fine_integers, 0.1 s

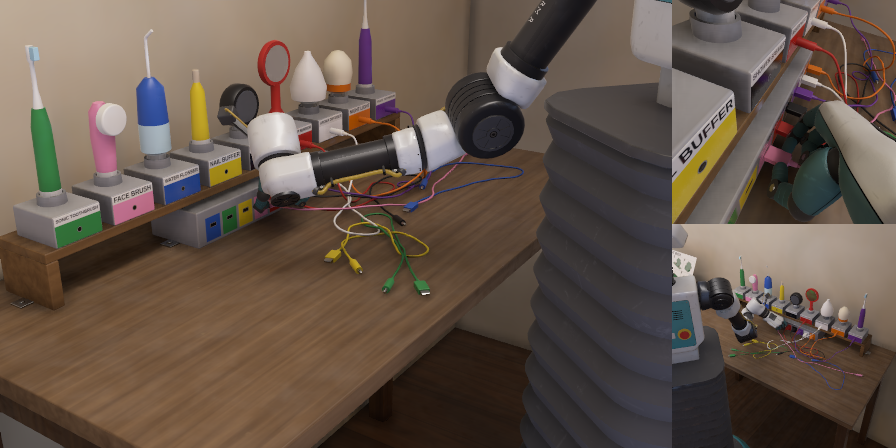R 412 -548 27, 27 -36 -89, -73 -68 5, 4, tips 19 33 107, 18 60 109, 7 45 63, -10 43 56, -22 42 51. Base. Camera 626 765 533, -23 -90 -38, -97 25 -1
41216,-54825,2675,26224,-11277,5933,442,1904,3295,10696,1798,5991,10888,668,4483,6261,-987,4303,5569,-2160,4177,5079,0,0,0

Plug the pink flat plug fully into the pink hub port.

41301,-54843,2595,26293,-11253,5966,357,1909,3097,10695,1761,6194,10889,665,4481,6270,-999,4295,5534,-2116,4179,5106,-4,-3,1
